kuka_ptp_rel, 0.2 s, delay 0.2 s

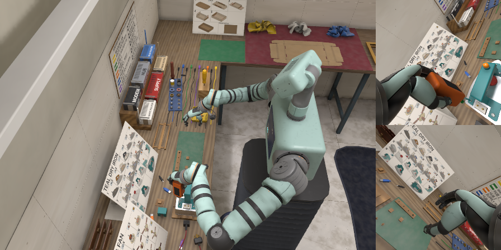R joints 16 41 -19 130 61 -111 77, 402 -231 268, 0 0 -100, 100 2 0, 52, tips 13 7 105, 20 72 105, 5 72 106. L joints 54 54 -68 119 59 -76 81, 432 121 247, 0 2 -100, -92 39 1, 36, tips 14 -13 104, 20 -62 105, 6 -61 105. Torso joints 400. Base. Camera 283 881 1487, 9 -67 -74, -99 -12 -1

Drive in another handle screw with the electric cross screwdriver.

R: PTP_REL {A1 -0.05, A2 0.04, A3 0.06, A4 -0.03, A5 -0.01, A6 0.12, A7 -0.09}
L: PTP_REL {A1 0.02, A2 -0.08, A3 -0.02, A4 0.05, A5 -0.01, A6 -0.16, A7 0.14}
L: GRIP(20.3)
L: SET_thumb({thumb_x -1.6, thumb_y -0.9, thumb_z 0.0})
L: SET_middle({middle_x -0.4, middle_y -0.9, middle_z 0.9})
